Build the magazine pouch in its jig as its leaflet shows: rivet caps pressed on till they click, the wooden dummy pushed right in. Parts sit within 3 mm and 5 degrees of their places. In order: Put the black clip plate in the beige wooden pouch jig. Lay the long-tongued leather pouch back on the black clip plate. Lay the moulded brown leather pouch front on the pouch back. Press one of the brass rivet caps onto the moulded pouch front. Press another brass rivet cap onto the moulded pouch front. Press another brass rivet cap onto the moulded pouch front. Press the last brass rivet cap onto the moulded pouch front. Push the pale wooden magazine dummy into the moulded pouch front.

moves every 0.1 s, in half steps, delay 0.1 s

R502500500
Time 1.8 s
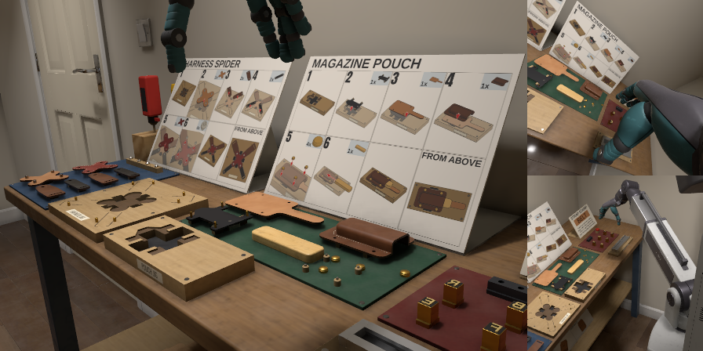C516 R491503370500600499582500558093t515490622i521603619m504605623r487605619l472601598e447460352

hold
Ri501500500r500493502l500498501
Ri502500500m501500500r500464501l501481507
Rm502500500r501442485l504457503
Rm502500500r503438464l509439482
Ri501500500r504460461l509451468
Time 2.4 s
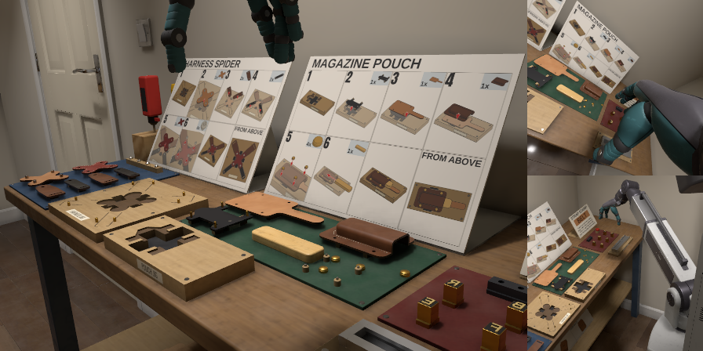C516 R491503370500600499582500558093t515490622i523603619m505605623r487572621l473583605e447460352

Rr503483471l507473470
hold
hold
R497508514t500504500i500497501m500496500r500499497l501499497
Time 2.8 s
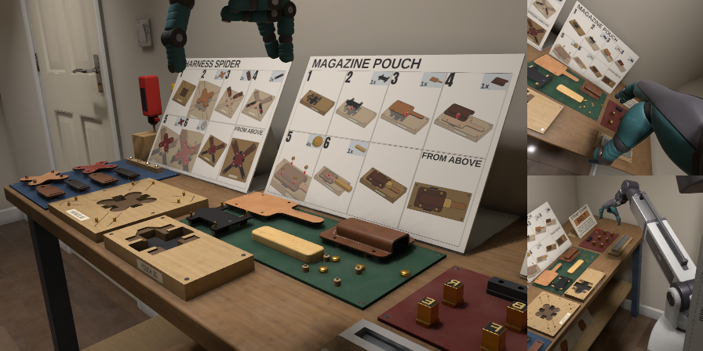C516 R491503370500600499582500558093t515490622i524603619m506605623r491532581l481533574e447460352

R494520533500498500500t500507500i500494502m500493500l501500498
R489534553t500510500i500491503m500490500
R485544568500498500500t500511500i500492502m500489500
R482552580500496500500t500510500i500491502m500490500
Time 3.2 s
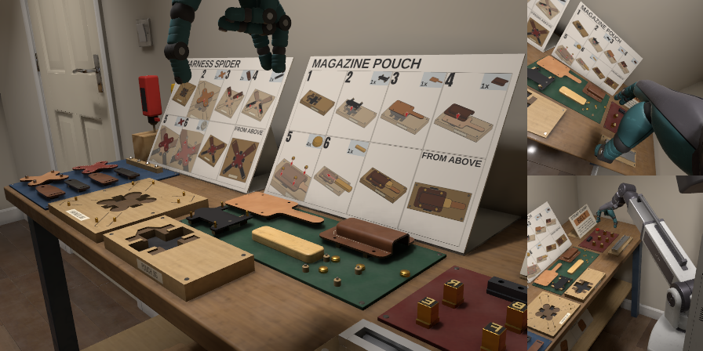C516 R489507376500600499581500559087t515497622i524598621m506599623r491531578l481532571e445463357

R482558586t500505500i500496501m500495500
R481558590500496500500t500503500i500497501m500496500
R479558592502496500500t500498500i500498500m501500500
R479558590502496500500t500507500i500493501m500495500r500500498l501500499
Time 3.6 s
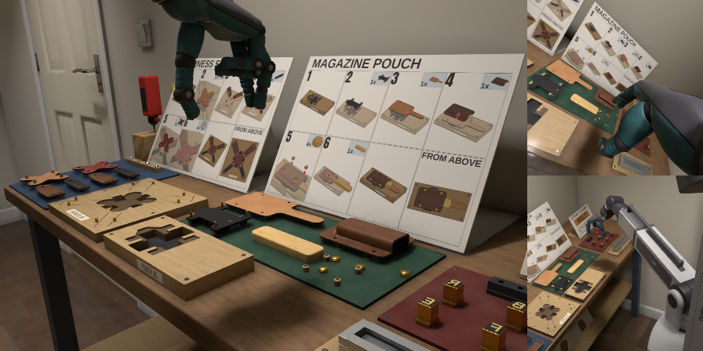C516 R486518394500600499580500561070t515505622i524590623m506590623r491531578l481532571e442473371

R479560590502496500500t500499500i500499500m500499500r500501500l501500500
R479560590500496500500t500502500i500498500m500498500
R479558590500496500500t500499500i500502500m500501500r500500501
R481558590502496500500m500501500
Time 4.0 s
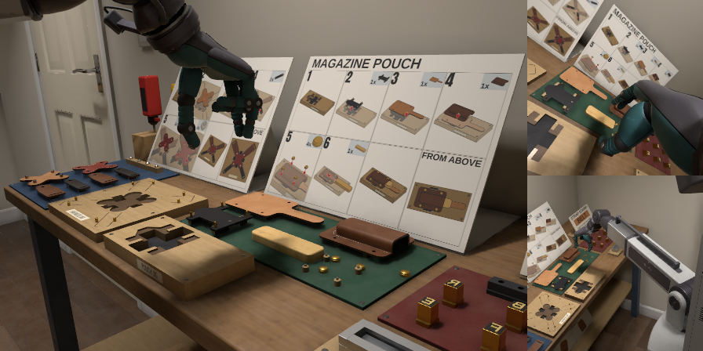C516 R481531413500600499578500563065t515507622i524587623m506587623r491532578l482532570e439484387

R479560590502496500500
R480560588500496500500
R480564586500496500500
R485570568
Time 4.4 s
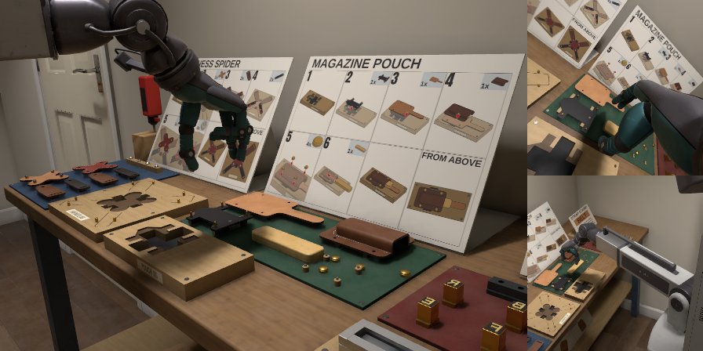C516 R477544433500600499576501565066t515507622i524588623m506588623r491531579l482532571e436494402

R491576545
R496572524
R498562508
R500540502
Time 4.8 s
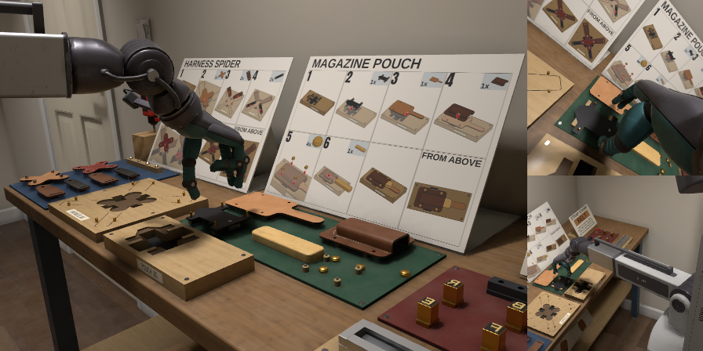C516 R475559443500600499575501566066t515507622i524588623m506588623r491531579l482532571e435507411

R500516500
hold
hold
hold
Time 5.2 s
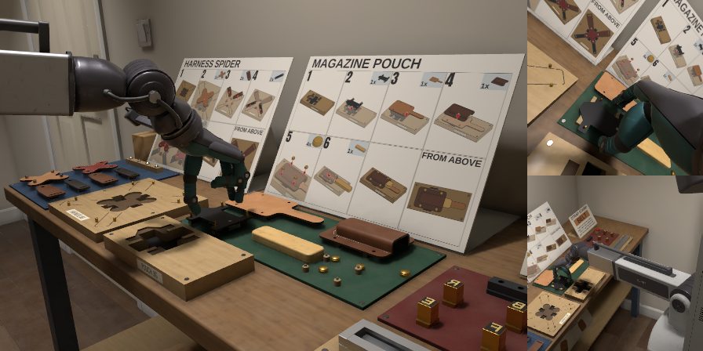C516 R475564444500600500575500566066t515507622i524588623m506588623r491531579l482532571e435512412

hold
R500500500
R496500501 B502498500
R489500501 B504496500
R485502502 B506493500
R479502503 B508492500
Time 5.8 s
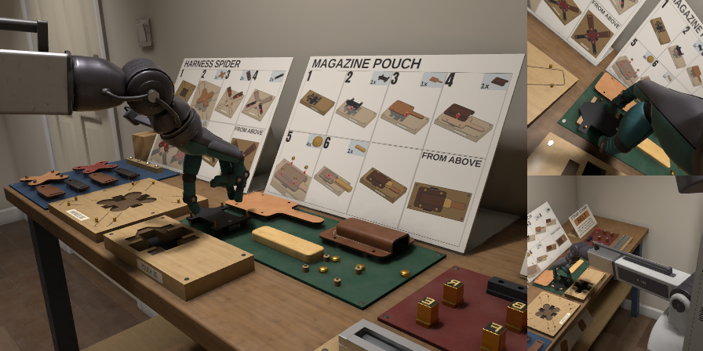C516 R475564444500600500575500566066t515507622i524588623m506588623r491531579l482532571e435512411

R479500503 B509492500
R483500504 B508492500
R487500503 B506494500
R492500500 B503497500
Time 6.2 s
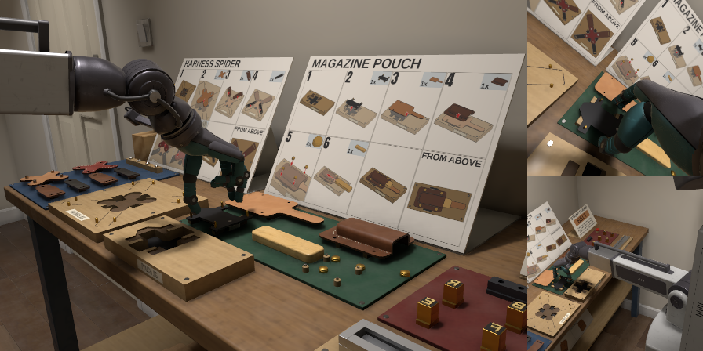C516 R475564444500600500575500566066t515507622i524588623m506588623r491531579l482532571e435511411

hold
hold
hold
R502502500t500501500i500502500
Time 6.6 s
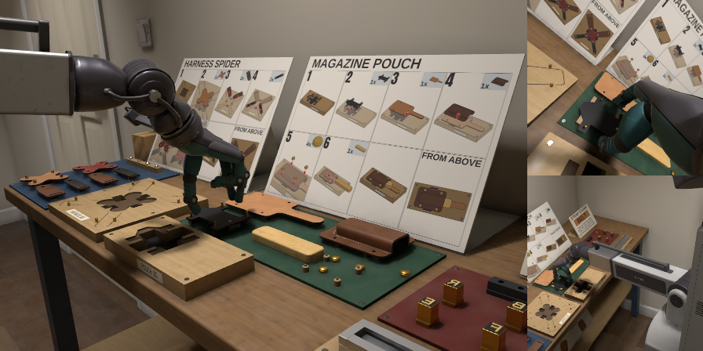C516 R475564444500600500575500566066t515507622i524588623m506588623r491531579l482532571e435511411

R502512500t500504500i500499500m500496500
R504522501500498500500t500505500i500498500m500495500
R504526499i500496500m500495500
R502524499i500496500m500495500
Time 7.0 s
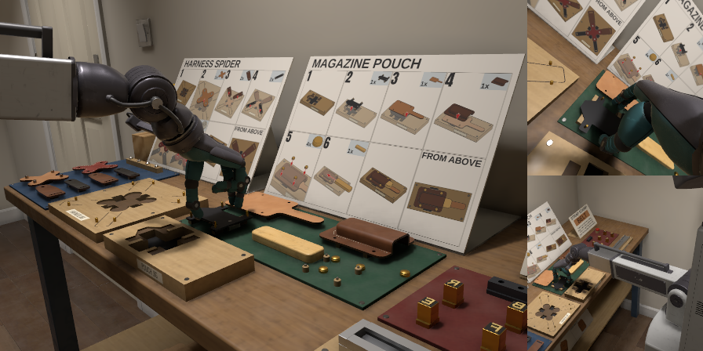C516 R475567444500600500574500567060t515511622i524587623m506584623r491531579l482532571e435513411

R500520500i500496500m500495500
R502514500t500501500i500495500m500495500
Rt500502500i500495500m500495500
Rt500503500i500496500m500495500
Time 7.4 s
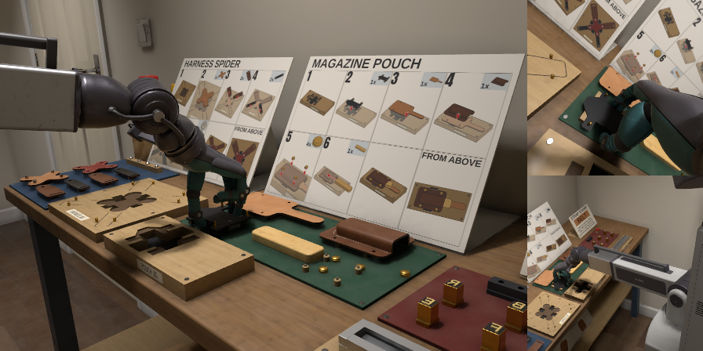C516 R475571444500600500574500567052t515513622i524581623m506578623r491531579l482532571e436517411

R500500500t500503500i500496500m500495500
Rt500504500i500495500m500495500
Ri500495500m500500499
Rt500503500i500495500
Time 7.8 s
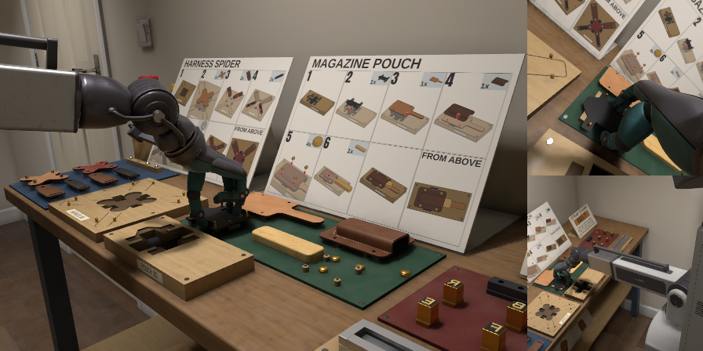C516 R475571444500600500574500567046t515516622i524577623m506575623r491531579l482532571e436517411

Rt500503500i500499500
Rt499504500
Rt499505500m500501501
Rt500504499i500495500m500498500r500500499
R502494500t501511497i499491499m500494499r500499496l501500497
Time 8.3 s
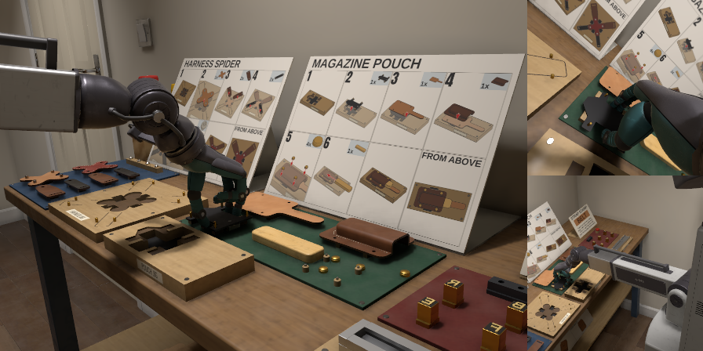C516 R475571444500600500574500567042t515520623i524576623m506577623r491531579l482532571e436517411

R502488500t502517495i499487498m500491497l502499496
R500482500t502518495r500499496
R500476500t502519495i499487498m500492498r500499496l502499496
R502470500r500499496l501499496
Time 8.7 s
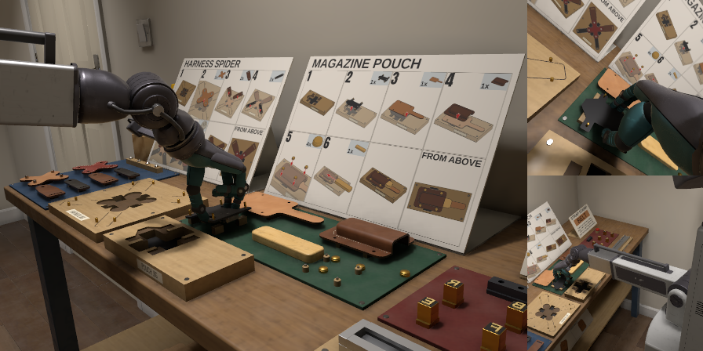C516 R475568444500600500574500567039t516520622i524574623m506574622r492530575l483531567e436515411

R500468498r500499496l501499496
R492470490r500499496l501499496
R483470477r500499496l501500496
R467478459r500499496
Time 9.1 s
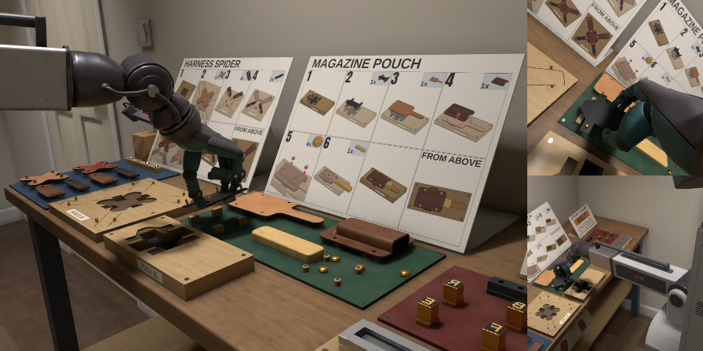C516 R474561443500600500574500567038t515521622i524574623m507573622r492529571l484530561e435510410

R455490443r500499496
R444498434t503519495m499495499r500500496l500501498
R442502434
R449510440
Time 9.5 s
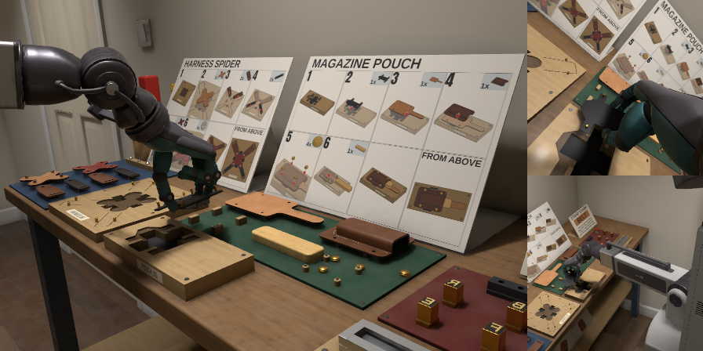C516 R463559431501600500574500567038t515521622i524574623m506573622r492528567l483531558e425507400

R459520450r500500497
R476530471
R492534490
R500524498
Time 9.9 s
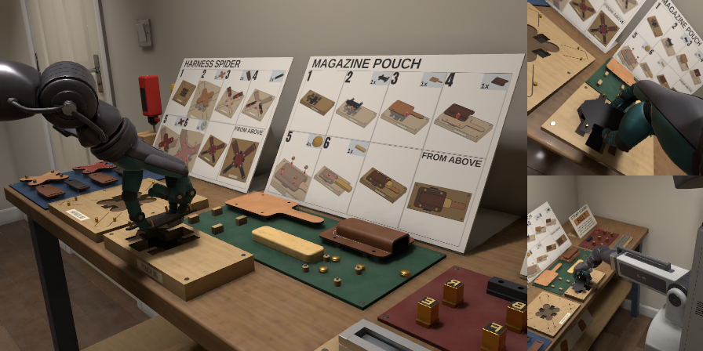C516 R456564422500600500574500567038t515521622i524574623m506573622r492529565l483531557e415510391

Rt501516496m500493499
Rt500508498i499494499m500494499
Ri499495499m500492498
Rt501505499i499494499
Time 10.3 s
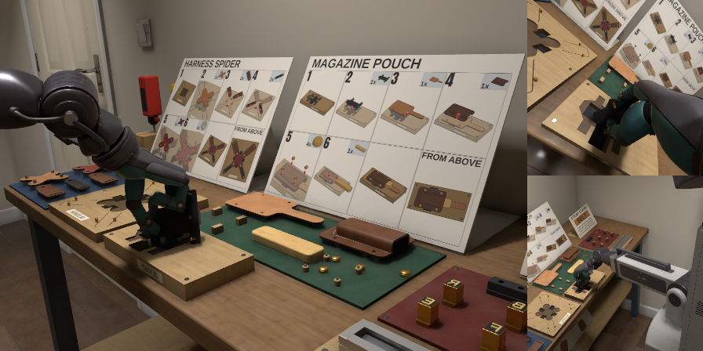C516 R456566422500600500574500567013t516537618i523563622m506568622r492528564l483531557e416512391

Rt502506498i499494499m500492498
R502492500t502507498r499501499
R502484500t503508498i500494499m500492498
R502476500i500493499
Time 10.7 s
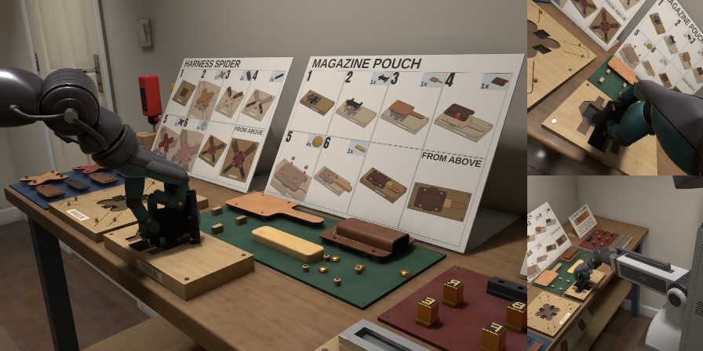C516 R456565422500600500574500567011t515538618i523562622m506565622r492528564l483531557e416512391

R502472499502502500500t502508498i500493499
R507470489503508503500t500505498i500496499m500496499
R514474479504518507500t499504499i499497499m500497500
R518484471506522510500t497491505i501506501m500504503r499502514l499501514
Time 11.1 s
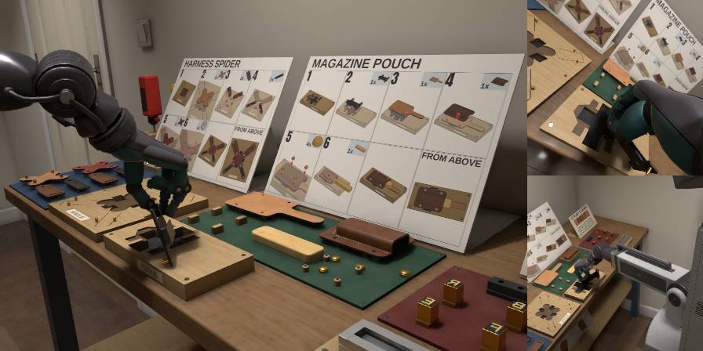C516 R457559421499600501577500564000t517545617i523555621m506558620r492529564l483531557e416507390

R512496478504516507500t497493505i501504501m500502503
R500502502498498500500t495493505m500500502
Rt493497504i500501501m500497501
Rt494495502m500496500
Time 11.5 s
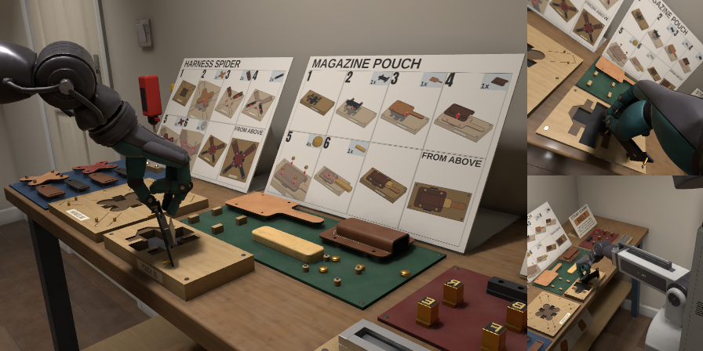C516 R457557419496600503581502559003t519542621i524560622m506559622r491531578l482532570e417505389

Ri500499500m500496500
Ri500497499m500495500
Ri499503501m499504500
Ri499503501m499504500
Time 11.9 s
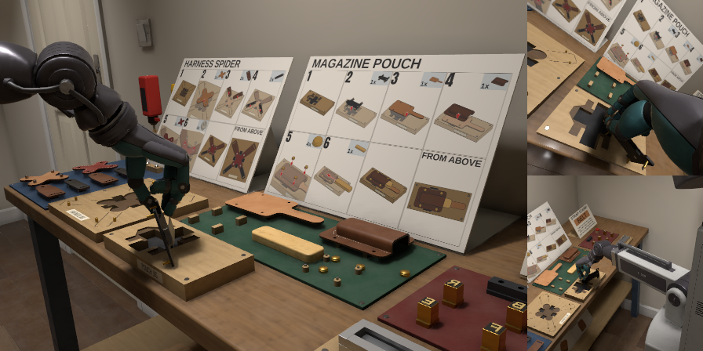C516 R457557419496600503581501559002t519540622i524558622m506555623r491531579l482532570e416505389

hold
Ri499503501m499504500
Ri498503501
Rm499504500
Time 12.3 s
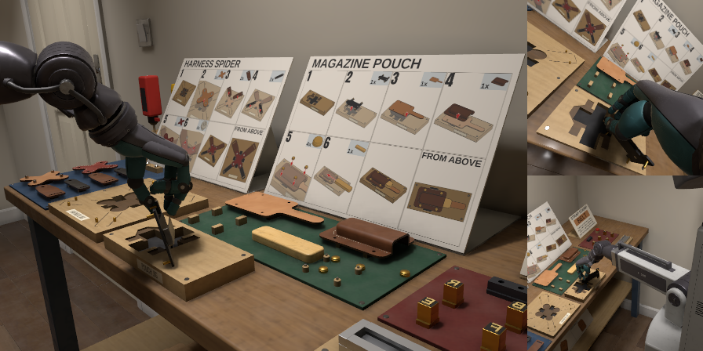C516 R457557419496600503581502559006t519540621i523563623m505560623r491531579l482532570e416505389

Ri498503501m500503500
Ri499503501m500503500
Ri500503501m500503500
Ri500503500m500503499
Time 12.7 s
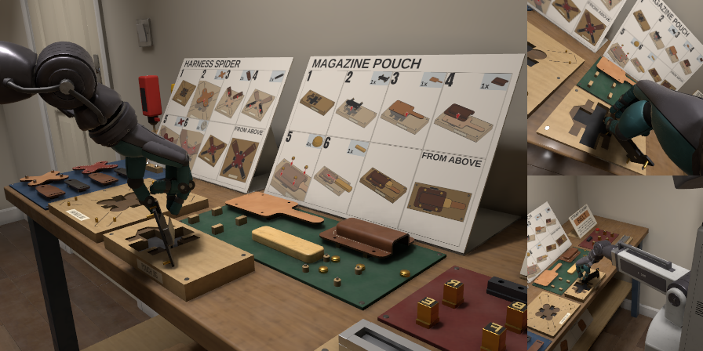C516 R457557419496600503581502559011t519541621i520567623m504565623r491531579l482532570e416505389

Ri500503500m500503499
Ri500503501m500504500
Ri500503500m500505500
Ri500503500m500506501
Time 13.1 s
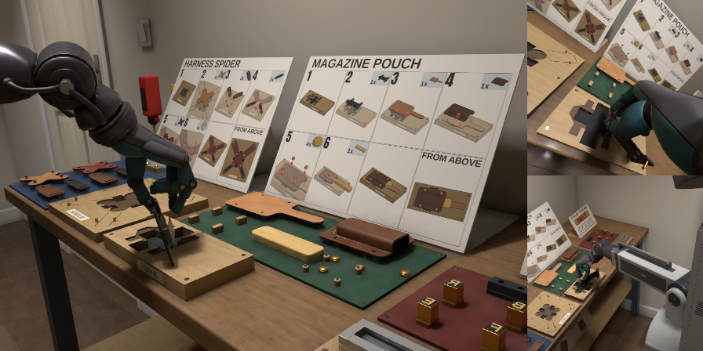C516 R457557419496600503581502559015t519540621i520570624m504569622r491531579l482532570e416505389

R507502498500508500500i500503500m500505500
R511500499500516500500i500503500m500506500
R513500499500522500500i500503500m500505500
R515500498500526500500i500503500m500505500
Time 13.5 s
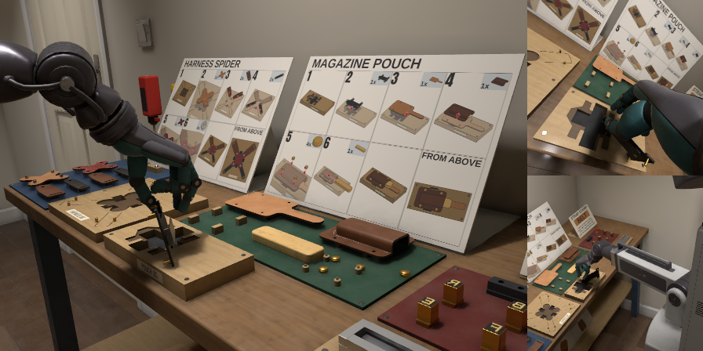C516 R458557419496600503585502552021t519540622i521574624m504576623r491531579l482532570e416505390

R515500498500528500500i500503500
R515500500500528500500i500503500
R515500500500528500500i500503500
R513500499500524498500i500503500
